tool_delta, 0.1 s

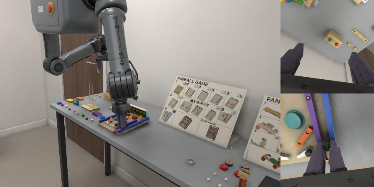R -81 486 1071, 5 100 5, 71 0 -71, 15. L -225 285 1527, 11 97 20, -94 4 33, 94. Base. Camera 536, 1 28 96, 100 -3 0

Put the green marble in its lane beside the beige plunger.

R500500504500500500497 L500500500
